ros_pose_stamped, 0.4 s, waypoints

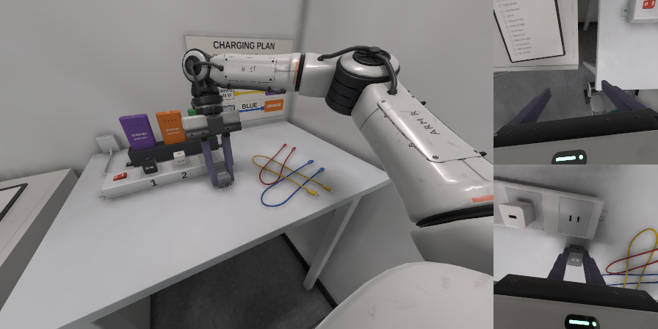R 469 -173 15, -28 3 -96, -11 -99 0, 34. L 400 281 135, 0 0 -100, 0 -100 0, 128. Base. Head -32 34. Camera 145 -47 290, 70 -44 -56, -53 -85 0
right_pose: {position: {x: 0.4686, y: -0.1735, z: 0.0150}, orientation: {x: -0.988, y: 0.057, z: 0.141, w: 0.006}}
right_gripper: {position: 0.0343}
left_pose: {position: {x: 0.4003, y: 0.2805, z: 0.1349}, orientation: {x: 1.000, y: 0.000, z: 0.001, w: 0.000}}
left_gripper: {position: 0.1280}
base: {forward: 0.0000, left: 0.0000, turn_left: 0.000}
head: {pan: -0.559, tilt: 0.594}

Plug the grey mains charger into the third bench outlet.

right_pose: {position: {x: 0.4691, y: -0.1740, z: 0.0251}, orientation: {x: -0.990, y: 0.056, z: 0.129, w: 0.008}}
right_gripper: {position: 0.0004}
left_pose: {position: {x: 0.4004, y: 0.2804, z: 0.1352}, orientation: {x: 1.000, y: 0.000, z: 0.001, w: 0.000}}
